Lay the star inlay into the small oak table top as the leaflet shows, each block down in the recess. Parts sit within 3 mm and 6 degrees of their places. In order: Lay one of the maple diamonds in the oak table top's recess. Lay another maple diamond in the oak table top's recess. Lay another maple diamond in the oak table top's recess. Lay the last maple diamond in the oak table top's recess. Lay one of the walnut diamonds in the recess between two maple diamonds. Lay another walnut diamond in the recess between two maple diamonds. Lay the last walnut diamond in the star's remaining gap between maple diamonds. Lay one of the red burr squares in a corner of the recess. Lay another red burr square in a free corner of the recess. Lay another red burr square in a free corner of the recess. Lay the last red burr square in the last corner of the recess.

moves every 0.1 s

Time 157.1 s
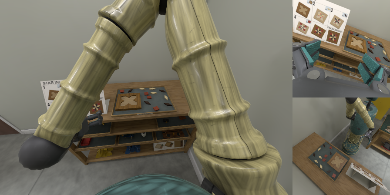C538 R423588328485550585598499518112e506481333

hold
Re499494492
Re497484478
Re496478468
Re496477465
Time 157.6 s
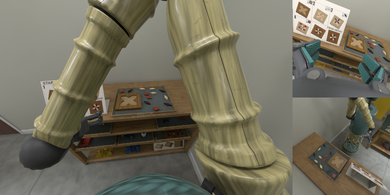C538 R424588329485549586598499518112e505475325

R500500499e495479465
Re495480464
Re495481463
Re495483463
Re494485462
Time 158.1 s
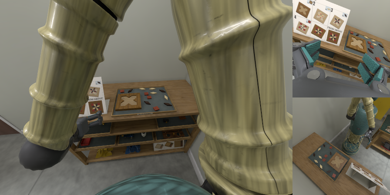C538 R423589328485549586598499518112e502465305

Re494486461
Re494488461
Re493489460
Re493491462
Re496495475
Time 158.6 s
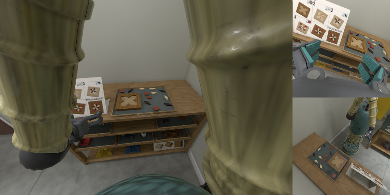C538 R423588328485549586598499518112e498459284

hold
hold
R505500506499499499500e509501520
R510500512499498497494e519503538
R518500524497495495500e531501540
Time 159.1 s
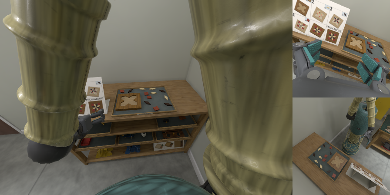C538 R427588332484551584598497521106e501459289

R525499533496493493491e541498533
R530498536496491492500e549497529
R532499538495490490493e554499527
R532499540494489489500e556500525
R532500541494488489494e555501521
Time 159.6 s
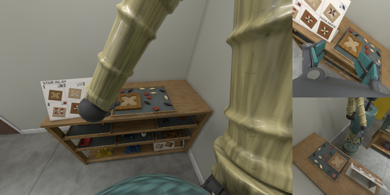C538 R443588353479563575590483539089e528459305

R531499539494488489500
R530499537494488488493
R528499537494488488500
R527500537494488488494
R527501536494488488500
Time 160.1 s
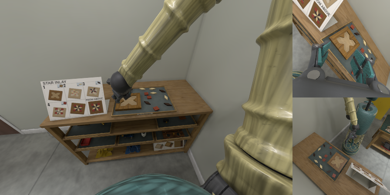C538 R459588373479576562574471561072e552460310

R526501535494488488493
R525501535494488487500
R524501535494488487493e529516521
R524502535495488488500
R524503535495487488494
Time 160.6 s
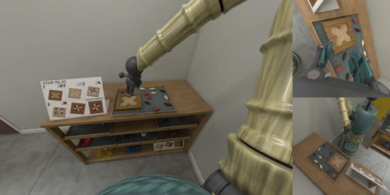C538 R473589392484586548550465579054e567467319

R523503534494487488500
R522503534494488487493
R523505535494488487500
R522506535494488488500
R522507535494487488500
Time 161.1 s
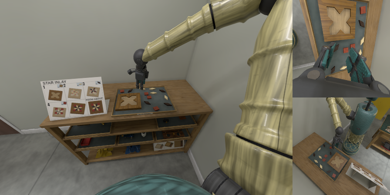C538 R486591411496594534523468592043e579482334

R522507536495487488500
R521509536495488488500
R521510536495488488500
R522512536494488488500
R522514537494488488500
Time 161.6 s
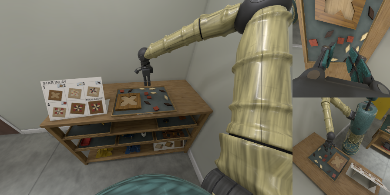C538 R499597431510597523494478597043e579494346

R522517537495488487500e483518521
R521520537495488487500e480518521
R520525537495488488500e480522522
R520530536495488489500e479525522
R519535533495489489500e479527522
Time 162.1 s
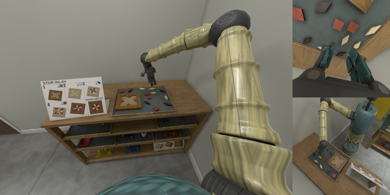C538 R510609449525595516471491595043e570506358

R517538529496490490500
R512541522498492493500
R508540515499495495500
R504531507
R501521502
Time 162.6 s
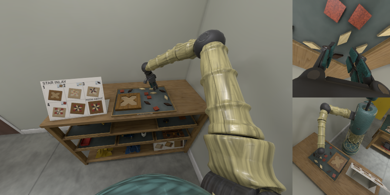C538 R516630459535593514460501591043e562520367

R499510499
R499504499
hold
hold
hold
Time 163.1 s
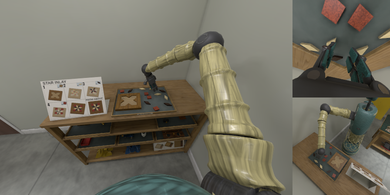C538 R516632460534593515460500591043e562521368

hold
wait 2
R505496497
R512494494500499500500
R518494492500498500500
R521498490500498500500
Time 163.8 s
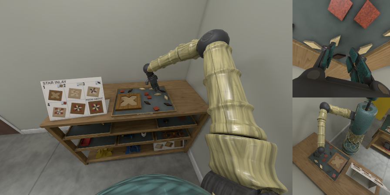C538 R521630458534593516458500591043e567519367

R518502491
R514505493500499500500
R508504496
hold
R501500499
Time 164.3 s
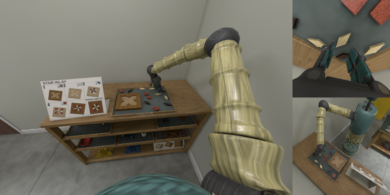C538 R527632455534593516457500590043e573518365

hold
hold
R499499500
hold
hold
hold
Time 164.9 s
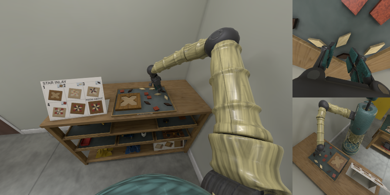C538 R527632454534593516457500590043e573518365

hold
R504510499500502500500e498503502
R507519499500504500500e497507504
R505519499
R502512499
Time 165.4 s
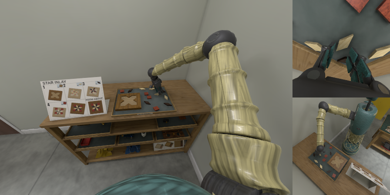C538 R529639454534593515460500592043e572520366

R500506499
R499502499
hold
hold
R500499500500500500460
R500499500500500500460
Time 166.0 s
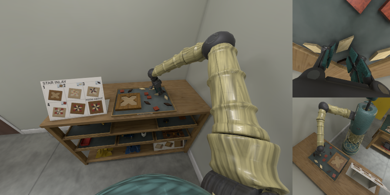C538 R529640454534593515460500592043e572521366

R500499500500500500460
R499500499500500500468
hold
hold
R500500500
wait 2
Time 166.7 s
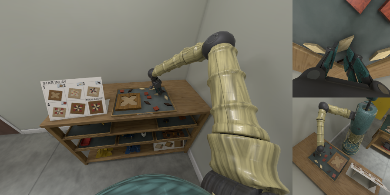C538 R529640454534593515460500592027e572521366

R499493500
R496485499
R485476494500498500500
R473473489500495500500
R461480486500492500500
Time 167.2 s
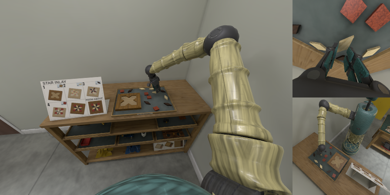C538 R521630451533593517455500589027e571516364

R453491484500490500500
R450499483500489500500e474492501
R449500482500488500500e473493501
R450499482500487500500e475496501
R450499482499487500500e475498501
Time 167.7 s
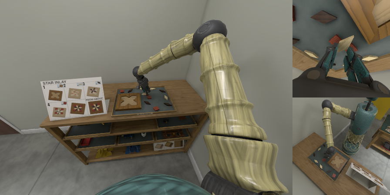C538 R494629442529592524436500577027e558512365

R451500482499488501500e474497500
R451501483500488501500e474498500
R453501483500490500500
R457503484500492500500
R469505489500494501500
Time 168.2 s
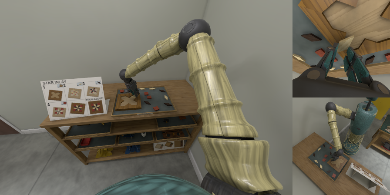C538 R469630434525593529423501564027e543512365

R482506493500496501500
R492505497
R497504499
hold
hold
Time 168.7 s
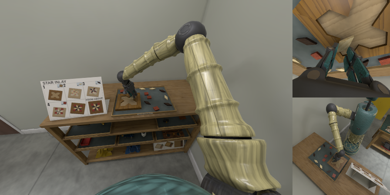C538 R466632433523593529422500562027e539513366

hold
hold
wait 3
R500501501500501500500
R499503503500502500500
R499506502
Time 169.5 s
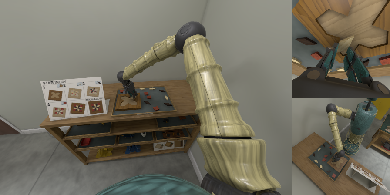C538 R466633433524593529423500563027e539514366

R499507501
R500506499
R500505499
R500504499
R500502499500500500510
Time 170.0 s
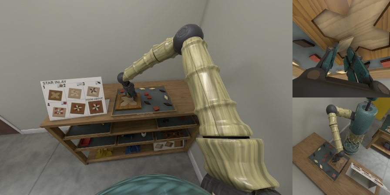C538 R466636433524593529423500564027e538515367

R500500499500500500507
hold
hold
hold
hold
R501493501
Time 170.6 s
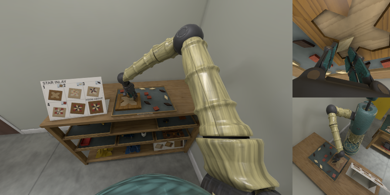C538 R466636433524593529423500564035e538515367

R504487504
R514483513501503499500
R525484524502506498504
R532490531502507497500
R536496534503508496506e505503502
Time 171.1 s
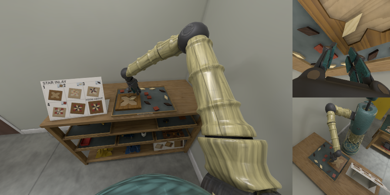C538 R475629443528592529427501569039e543514366

R537499536504510496500e501505503
R537499535504511495500
R538500535503511495500
R537501535504510496500
R537500536504510496500
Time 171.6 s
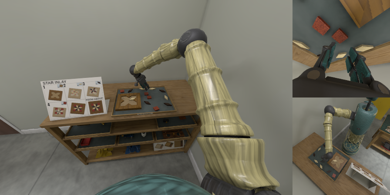C538 R496629462540587527442501582041e544520369

R536500535504509495503
R535503534503508496500
R531506531503507497500
R522508522502505498500
R512508512502502498500
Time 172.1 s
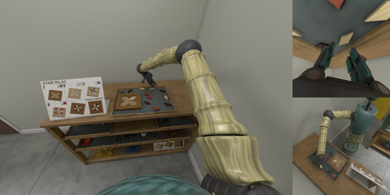C538 R514631478549584524455501589044e544530373

R504505504
R500502500
R500501500500500500500
R500501500
hold
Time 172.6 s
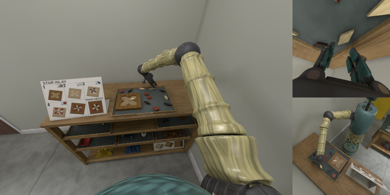C538 R515633480550583525455500589044e544532374

R499499499
hold
hold
hold
R499506499500500500492
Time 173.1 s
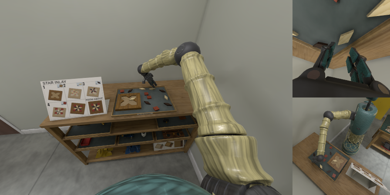C538 R515633479550583525455500589044e544532374

R498512497
R498513498
R499510500e495502500
R500506500e496501500
R500502499
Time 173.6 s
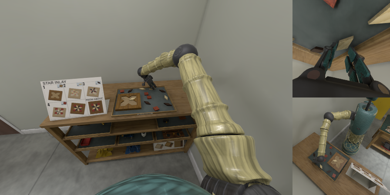C538 R515639479550583525455500589036e542534375

R500501499
R500500499500500500464
hold
hold
hold
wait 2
